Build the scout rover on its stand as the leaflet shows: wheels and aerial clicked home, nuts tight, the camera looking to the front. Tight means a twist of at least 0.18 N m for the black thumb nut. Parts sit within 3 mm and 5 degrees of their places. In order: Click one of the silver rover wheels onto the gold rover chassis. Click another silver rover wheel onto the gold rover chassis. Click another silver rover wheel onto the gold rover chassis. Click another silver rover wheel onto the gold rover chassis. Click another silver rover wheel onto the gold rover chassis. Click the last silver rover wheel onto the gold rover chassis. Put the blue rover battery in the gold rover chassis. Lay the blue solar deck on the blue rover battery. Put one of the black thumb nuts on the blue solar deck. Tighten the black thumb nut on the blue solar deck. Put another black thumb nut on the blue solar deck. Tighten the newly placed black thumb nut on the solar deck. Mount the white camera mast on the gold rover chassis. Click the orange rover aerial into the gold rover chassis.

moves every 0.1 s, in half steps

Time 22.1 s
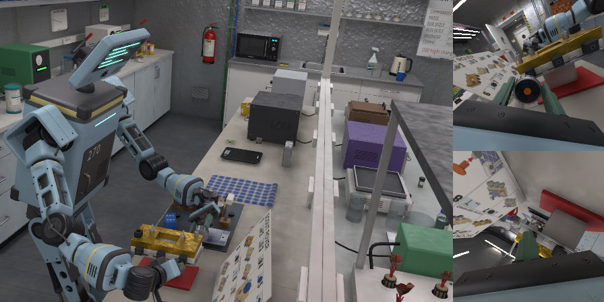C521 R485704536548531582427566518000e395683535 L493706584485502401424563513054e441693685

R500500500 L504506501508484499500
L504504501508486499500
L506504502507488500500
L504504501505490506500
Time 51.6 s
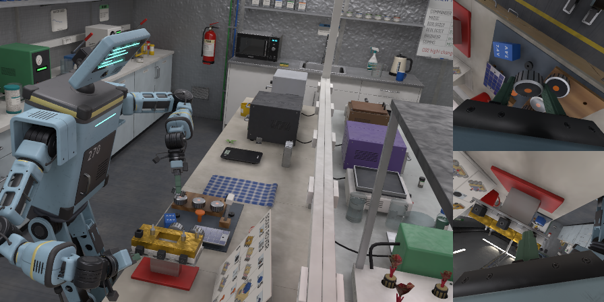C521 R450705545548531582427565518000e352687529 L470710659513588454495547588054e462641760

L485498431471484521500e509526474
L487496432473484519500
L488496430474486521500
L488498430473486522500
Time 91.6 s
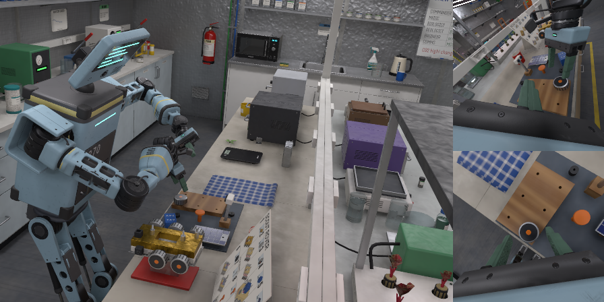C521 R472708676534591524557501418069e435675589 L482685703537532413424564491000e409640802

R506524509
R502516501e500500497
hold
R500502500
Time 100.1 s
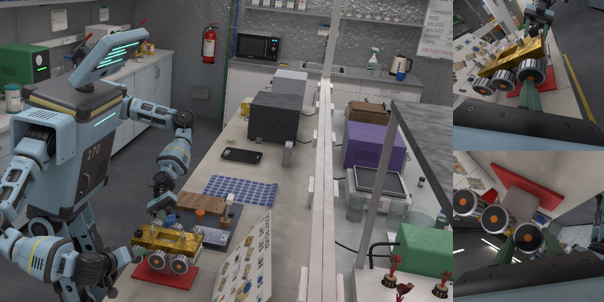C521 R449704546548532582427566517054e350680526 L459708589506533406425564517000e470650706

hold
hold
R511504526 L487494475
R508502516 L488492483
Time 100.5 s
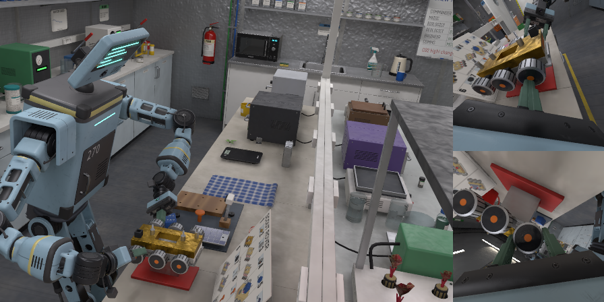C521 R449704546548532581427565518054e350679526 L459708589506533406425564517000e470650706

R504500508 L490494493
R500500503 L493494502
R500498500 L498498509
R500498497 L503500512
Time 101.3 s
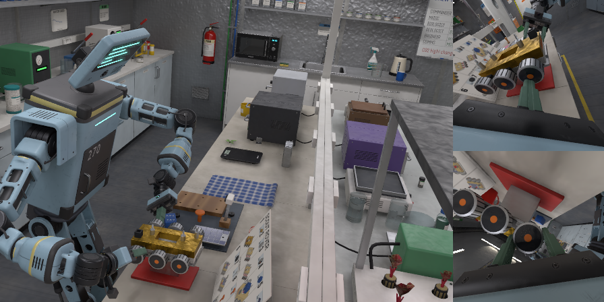C521 R449704546547531582426565517054e350680526 L458707592505532405425564518000e470650710

hold
hold
R498498493
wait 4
L497502498
hold
hold
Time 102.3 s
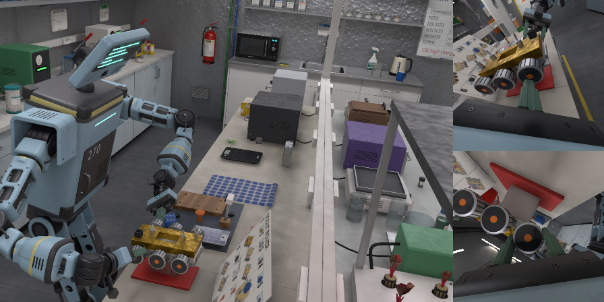C521 R449704546547531582426565517054e350680526 L458707592505532405425564518000e470650709

hold
R498500493501500498511
hold
hold
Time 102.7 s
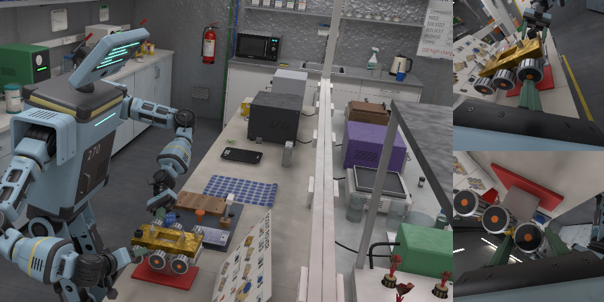C521 R449704545547531582427566517065e350680526 L458707591505532405425564518000e470650709

R500500500
R499498492 L503498510
R493498472 L506496525
R486494472498494496504 L514492548500496500500
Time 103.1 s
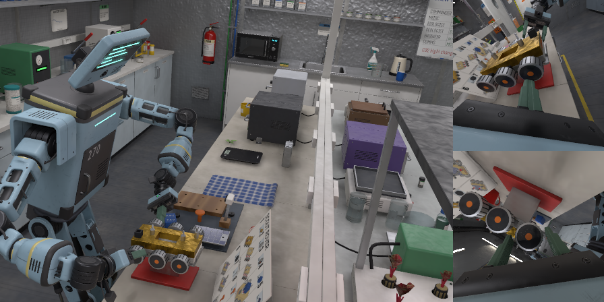C521 R448704542547531583427566517065e351679525 L459706595505532405425564518000e471650712

R480484493494486488500 L521484569500492500500
R477472520492478481500 L527476586500490500500
R476468542491474478500 L531472594500488500500e500466588
R477468550490472477500 L530472599499486502500e494466594
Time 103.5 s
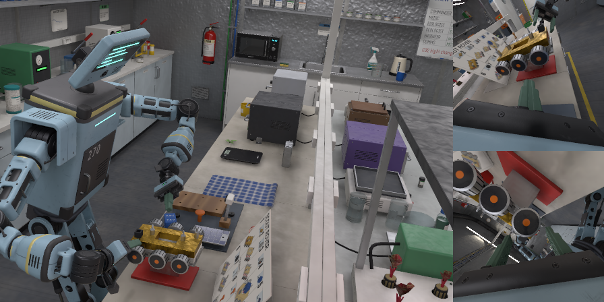C521 R443698547538530588435576502069e350678525 L465701614513532406424564511000e471644728

R476468552491472476500 L530470599499486502500
R476466552491472476500 L533470598500486500500
R476468555491472476500e497494498 L532472600500488500500
R477468553491472476500 L532472600500488500500
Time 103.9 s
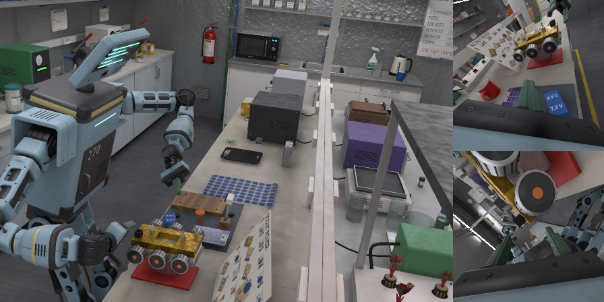C521 R438691558525531592452586483069e349678525 L472695636522532408423564504000e467638750

R477468550490472477500 L532470600500486500500
R477468550490472477500 L531470597500486500500
R477468550491472476500 L531472597500488500500
R480472550491472476500 L533474598500488500500
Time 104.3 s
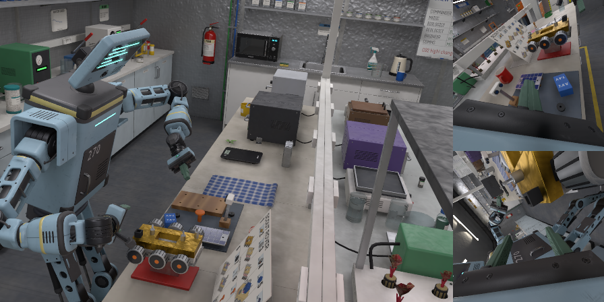C521 R433685569512535593473591469069e350677524 L479689657531532411423564496000e454635772

R482474549490472477500 L533476601500486500500
R485476549490472477500 L532478600500486500500
R489480547491472476500 L532480600500486500500
R493486545491472476500 L532484603500486500500
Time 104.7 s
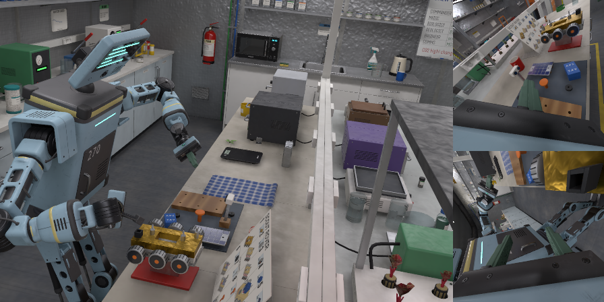C521 R429680580499542591497591458069e354678524 L486684679541532414424564488000e436636789

R496492545490472477500 L534486604499486502500
R500496543490474477500 L533490601499488502500
R504498541491474478500 L533494601500488500500
R510502540491472478500 L532496600501486498500
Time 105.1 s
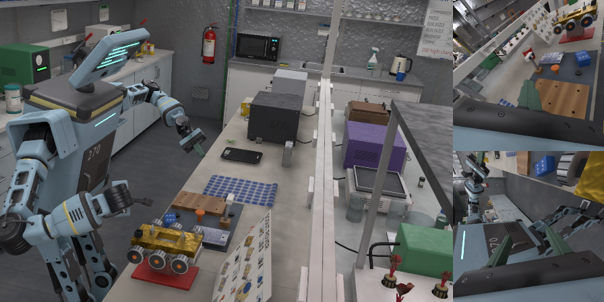C521 R430679589489550586521586453069e364681526 L494683701549532419425564481000e417641799

R512508540491472476500 L533496601500486497500
R517512541491474476500 L531500597498488499500
R521516539490474477500 L527502586498488499500
R524518538490472477500 L522504567500490500500
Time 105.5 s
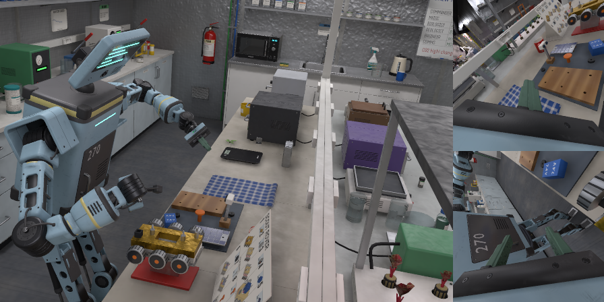C521 R433682598482558579545576454069e376686530 L500683721556532424428564474000e406643802

R528522536490472477500 L516504548500494500500
R530524536489472474500e555496517 L511504531500496500500
R530526536489474474500e550490513 L507502518
R529526535490474477500e551492516 L503500510500498500500
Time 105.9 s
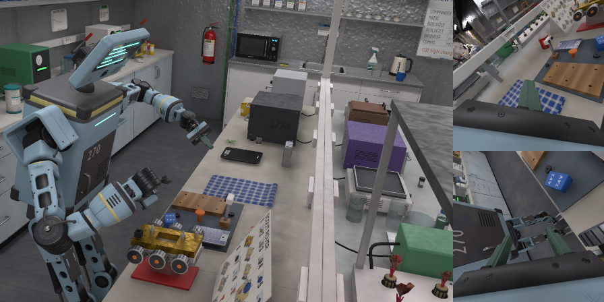C521 R440688606478568570567562460069e389686535 L502683727558532425429564472000e404643803

R530526536490472477500e551488516 Le502492501
R532524534491472476500e550490520
R532524534491474476500
R530528536490474477500e547498528
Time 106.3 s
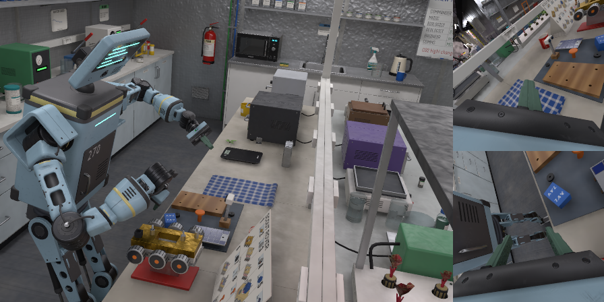C521 R446693613477576560584547472069e400685540 L502683727558532425429564472000e404642803

R532524537488472476500e547482521
R533524536488472476500e545482524
R533524536491474476500e540492530
R533526536491474476500
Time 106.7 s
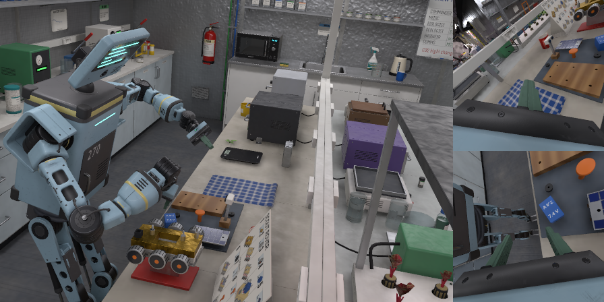C521 R453699621481585550595529487069e409682546 L502683727558532425429564472000e404642803

R533526536489472474500
R533522536488472476500
R533524536490472477500
R533524533490474477500
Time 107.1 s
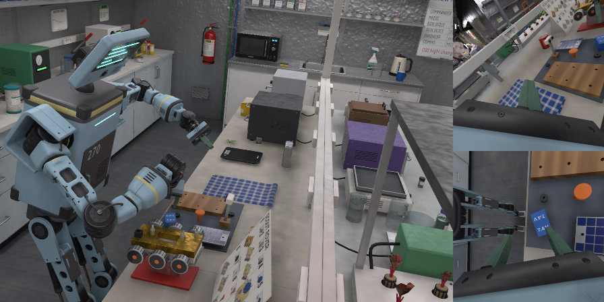C521 R461704629487591539599511506069e417682554 L502683727558532425429564472000e404642803

R531522531491476478500
R525520527493480482500
R515524517496488489500
R508524509498494493500
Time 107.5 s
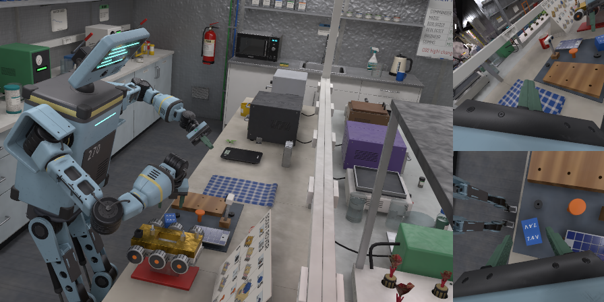C521 R465709634493594533598501518069e421681559 L502683727558532425429564472000e404642803

R502520504
R500512500
hold
hold
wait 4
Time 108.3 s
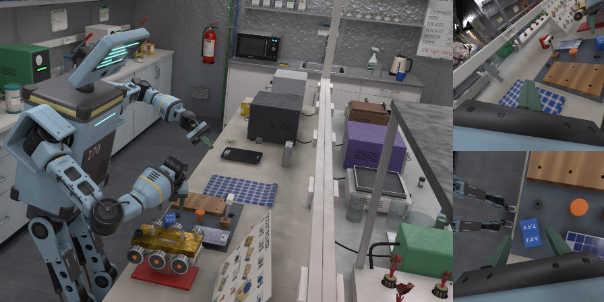C521 R466711634494594533598500519069e421682559 L502683727558532425429564472000e404642803

hold
L502500501
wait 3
R502516501
R503534502
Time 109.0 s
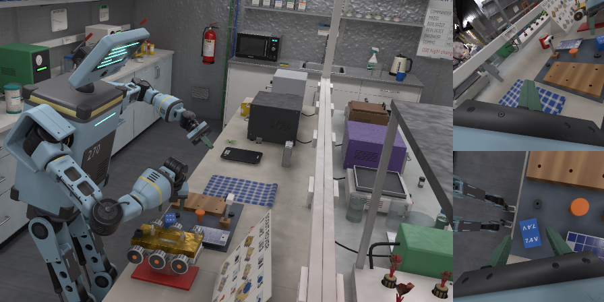C521 R466713634494594533598500519069e421683559 L502683727558532425429564472000e404642803

R503544502
R502542501
R500538500
R500532500500502500500
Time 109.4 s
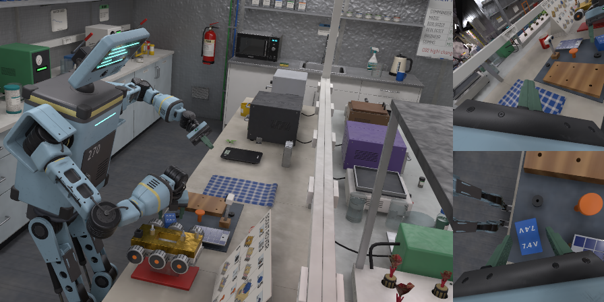C521 R466721634494594533598500519069e419686560 L502683727558532425429564472000e404642803

R500518500
R500506500
hold
R500500500500500500463
hold
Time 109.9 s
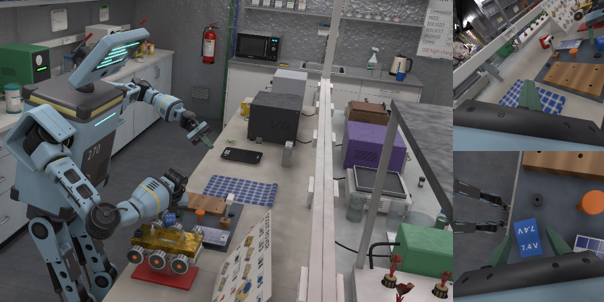C521 R466723634494594534598500518067e418687560 L502683727558532425429564472000e404642803

hold
hold
hold
hold
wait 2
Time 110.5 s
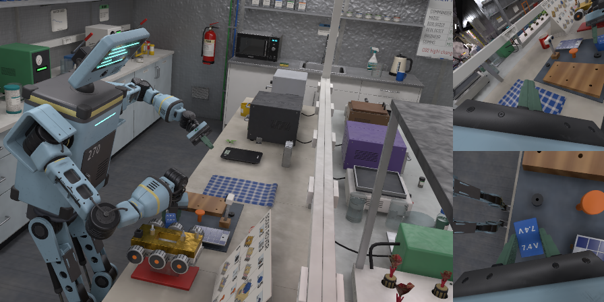C521 R466723635494594534598500518043e418687560 L502683727558532425429564472000e404642803

R500480500
R501458498
R506434489501508498500
R510424477500520500500
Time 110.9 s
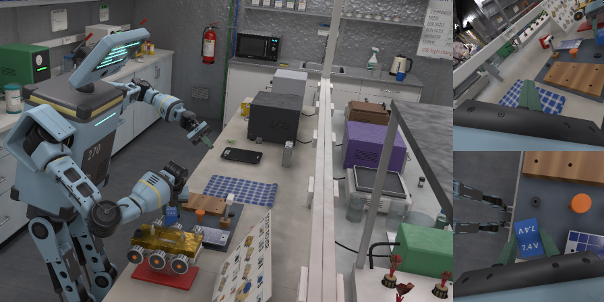C521 R467713633496594534599499514043e419684559 L502683727558532425429564472000e404642803

R516428467500530497500
R517444458500536497500
R520452455500538497500
R519452452500538497500
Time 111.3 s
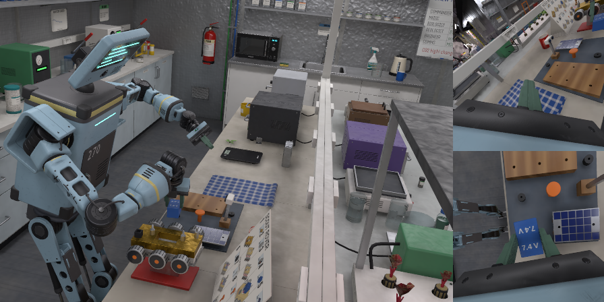C521 R471701624506594534599498487043e419680553 L502683727558532425429564472000e404642803

R519450452500538497500
R519450452500538497500
R521452453500540497500
R518454453498540499500
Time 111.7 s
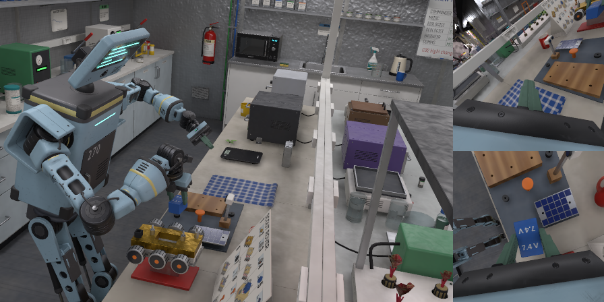C521 R475691614517594530591496459043e417675548 L502683727558532425429564472000e404642803

R516454452498538499500
R514458453500538497500
R512462451500538497500e488466466
R510464450500538497500e487460465
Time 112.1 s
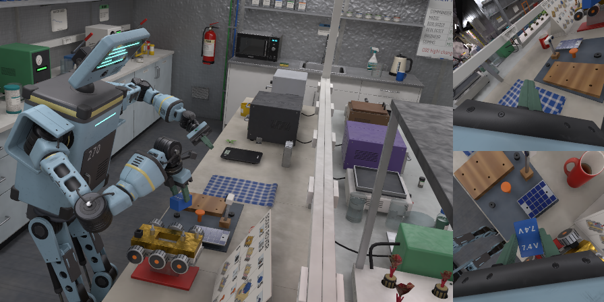C521 R478682603527593524576495435043e416670543 L502683727558532425429564472000e404642803

R506468449500540497500e485470471
R503474450500540497500
R502480451500538497500
R499480452500538497500e481478475
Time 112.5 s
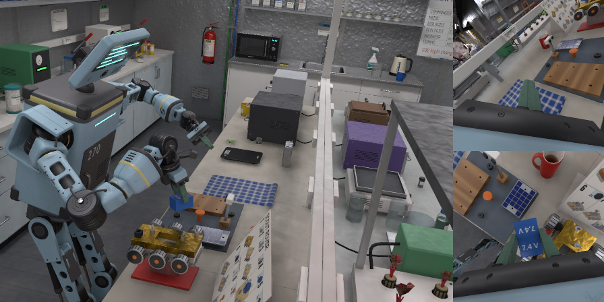C521 R478677593534593515554494416043e412665537 L502683727558532425429564472000e404642803

R495484451500538497500e476470469
R493488450500538497500e475476473
R490496450500538497500
R489498449500538497500
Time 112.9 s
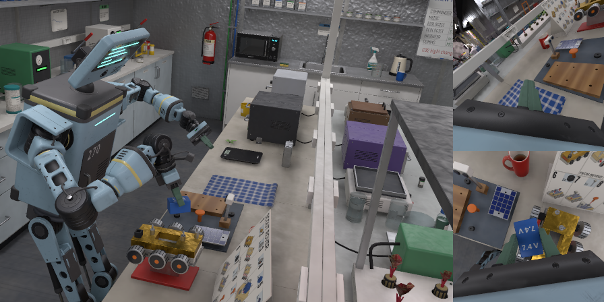C521 R477675582539592505528494404043e407661532 L502683727558532425429564472000e404642803

R486500449498540499500
R483500449498540499500
R483502449500538497500e473490479
R483502449500538497500e468478476
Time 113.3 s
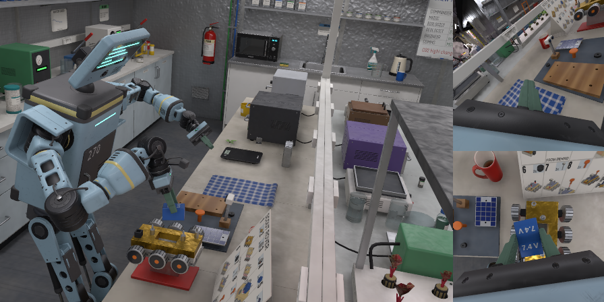C521 R474676571539592494499494400043e401660528 L502683727558532425429564472000e404642803

R484502452500536497500e473480479
R486504459500532497500e477490485
R489520471498522499500
R493522482498512499500
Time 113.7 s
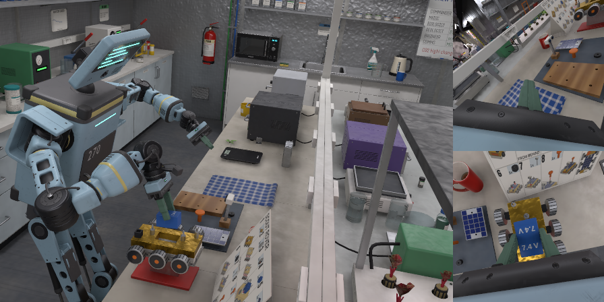C521 R471678563539591485478493403043e396658524 L502683727558532425429564472000e404642803

R498522493500506500500
R498514499
R500506500
hold
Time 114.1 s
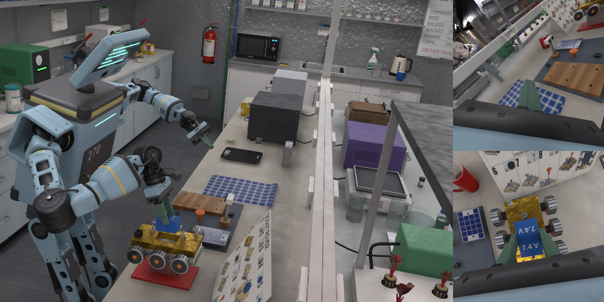C521 R471681562538591485476494403043e395659524 L502683727558532425429564472000e404642803

hold
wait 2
R499508502
R499518502501498498500
R500522503
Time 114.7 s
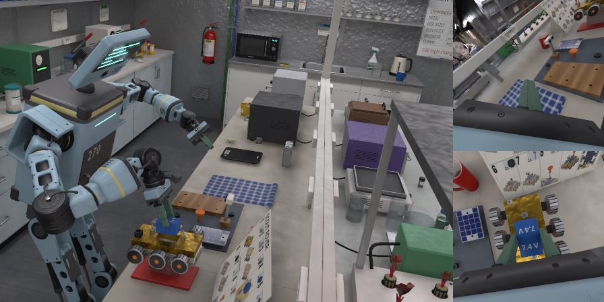C521 R471684563539591486477494403043e394660524 L502683727558532425429564472000e404642803

R499518502501498498500
R500518503
R499516502
R499514502
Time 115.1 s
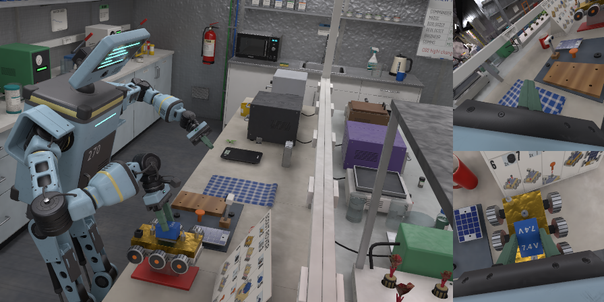C521 R471688563539591486478495403043e392661524 L502683727558532425429564472000e404642803

R499510502
R498506503
R495502506
R497502508
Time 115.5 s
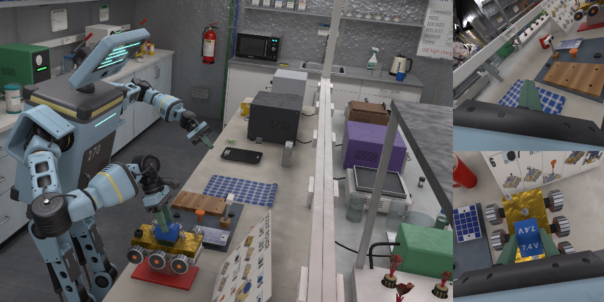C521 R470689564540591486478495403043e392662524 L502683727558532425429564472000e404642803

R498504503502500501500
R499512502506500502500
R501516498509500504500
R501520496512498504500
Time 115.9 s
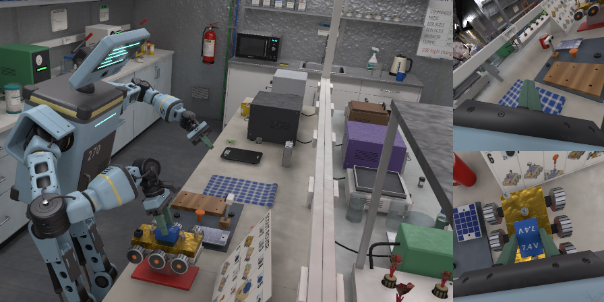C521 R471692563538592490478499402043e391663524 L502683727558532425429564472000e404642803

R501520496512500504500
hold
R501508498
R501508498
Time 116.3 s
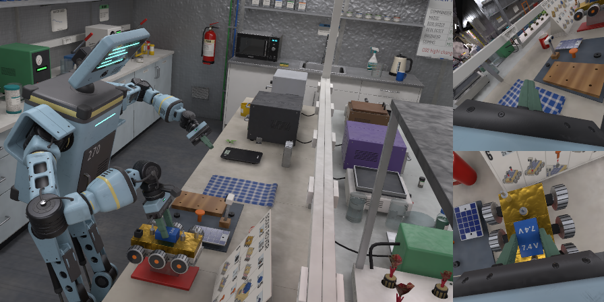C521 R471693563537593494478502403043e390663523 L502683728558532425429564472000e404642803

hold
hold
R501514498
R501522498
R501526498
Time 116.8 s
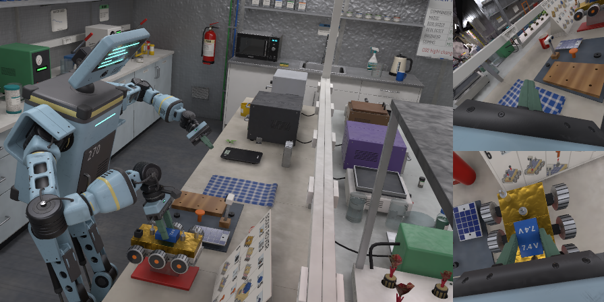C521 R471695563537593494478502403043e389664523 L502683728558532425429564472000e404642803

R503524500
R503526500
hold
R501522498 L504500498
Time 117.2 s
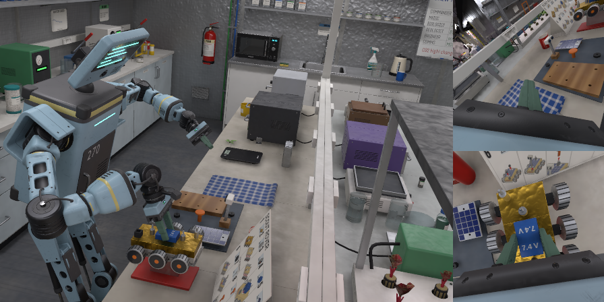C521 R471695563537593494478503403044e389664523 L502683728558532425429564472000e404642803

R500516500499498502500
R500510500
R497504500
R497502500
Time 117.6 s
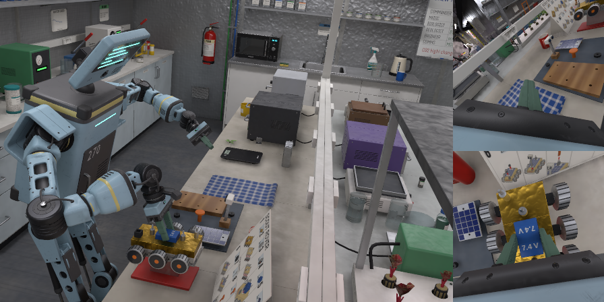C521 R471695563537593494478503403043e389664523 L502684727558532425429564472000e404642803

hold
hold
hold
hold
R497504500499500502514
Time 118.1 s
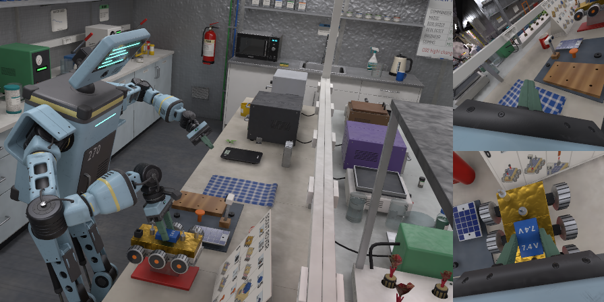C521 R471695563537593494478503403043e389664523 L502683727558532425429564472000e404642803

hold
hold
hold
R500496500
R502482501
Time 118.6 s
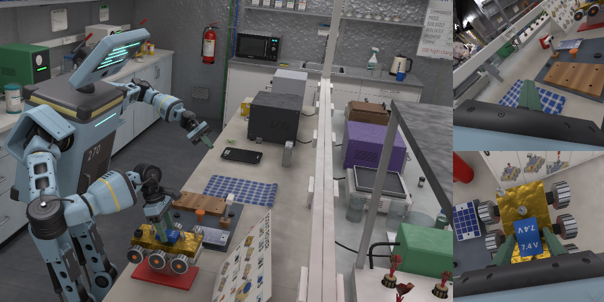C521 R471695563536593494478502403057e390664523 L502683727558532425429564472000e404642803

R502464501
R504440505
R511428516500500503514
R529444545501500508500e571480529
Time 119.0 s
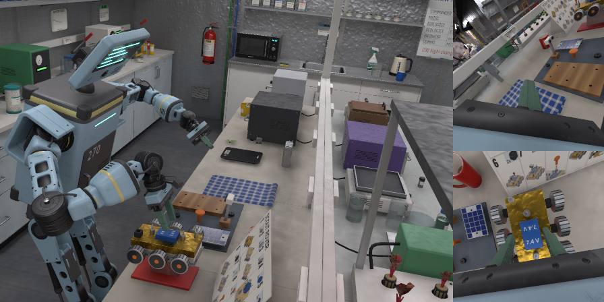C521 R472684564536593494478502402063e394661524 L502683727558532425429564472000e404642803

R547474571502500514522e593478546
R557494587502500517500e597468554
R556502591502500517511e592464560
R555510590503500515500e585474567
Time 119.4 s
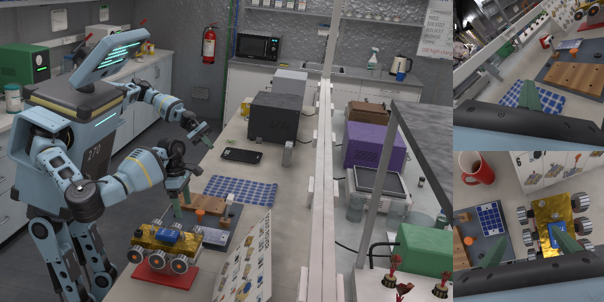C521 R483680581525597496478501402096e415654536 L502683727558532425429564472000e404642803

R554520587503500515508e577476571
R552534583503500515500e569486575
R550542579502500514505e559500581
R546558575502500514500e551514582
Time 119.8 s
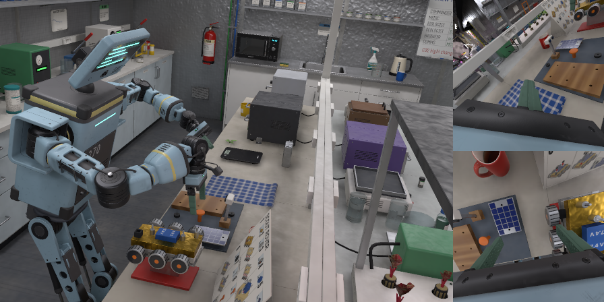C521 R494687600513599497478500403109e430652552 L502683727558532425429564472000e404642803

R542566570503500512500
R537578561503500510500
R533582556503500510500
R527576543501498508500
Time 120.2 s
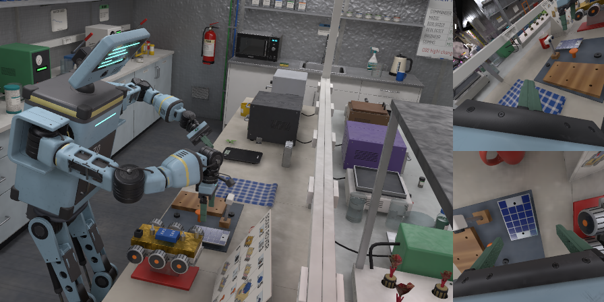C521 R502702613503600499477500403109e437657570 L502683727558532425429564472000e404642803

R520568533501498506500
R511552519
R504536508
R503522502
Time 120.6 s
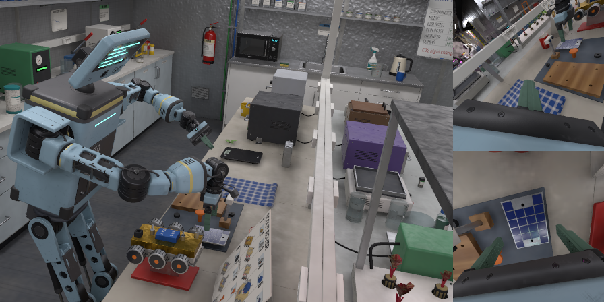C521 R505714618501600499478500402109e439661578 L502683727558532425429564472000e404642803

R502514501
R500508500
hold
hold
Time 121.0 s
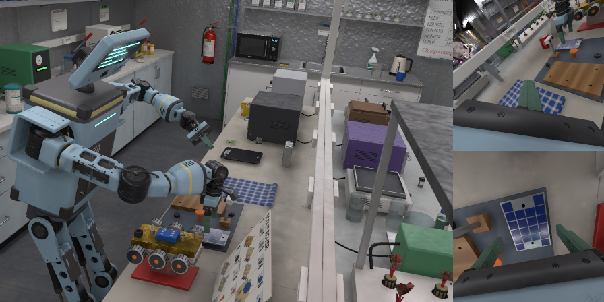C521 R506716619501600500478500402109e439662579 L502683727558532425429564472000e404642803

hold
hold
R500516500502502501500
R501534498
R501546498
